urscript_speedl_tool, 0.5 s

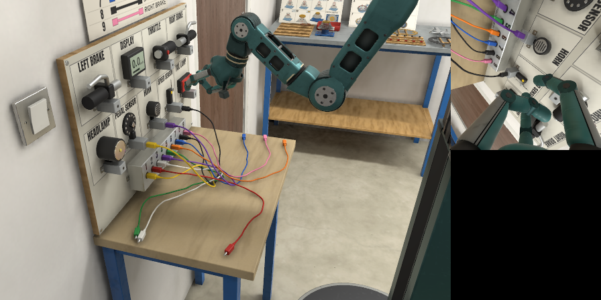R -90 423 1104, -77 55 32, -51 -84 21, 35, tips 0 30 106, 21 12 152, -20 12 152. Base. Camera 1511, 0 50 87, 100 0 0

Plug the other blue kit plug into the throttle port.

speedl(in_tool([-0.207, -0.040, -0.069, -0.07, -0.48, 0.36]), a=5)
rq_move(195)
set_thumb([0.000, 0.000, 0.000])
set_index([0.000, 0.000, 0.000])
set_middle([0.000, 0.000, 0.000])
set_base([0.000, 0.000, 0.000])
